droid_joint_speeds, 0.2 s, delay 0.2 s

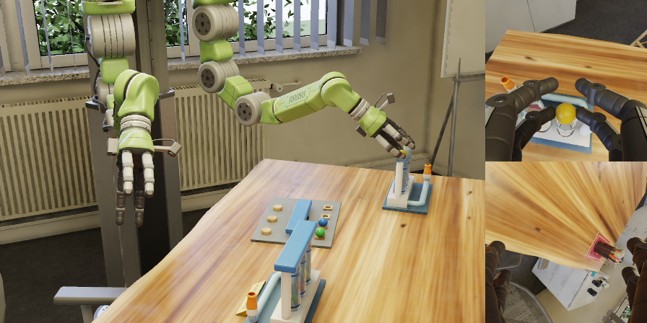R joints 30 -11 72 64 140 97 148, 556 -525 236, 50 -50 -71, 66 -30 68, 126, tips 18 -74 147, 18 74 147, -18 74 147, -18 -74 147. L joints 0 2 45 68 133 82 -86, 699 290 168, 68 38 -63, 48 -88 0, 17, tips 18 17 147, 18 -16 147, -18 -18 147, -18 18 147. Torso joints 646. Base. Camera 1360 -1113 652, -63 70 -33, 75 66 -3

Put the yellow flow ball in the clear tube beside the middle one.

[0.00, 0.00, 0.00, 0.00, 0.00, 0.00, 0.00, 0.00, 0.000, 0.000, 0.000, 0.000, 0.000, 0.000, 0.000, 0.000, 0.000, 0.000, 0.000, 0.000, 0.00, 0.00, 0.00, 0.00, 0.00, 0.00, 0.00, 0.86, 0.000, 0.000, 0.000, 0.000, 0.000, 0.000, 0.000, 0.006, -0.003, 0.000, -0.005, -0.002, 0.000, 0.000, 0.000, 0.00]
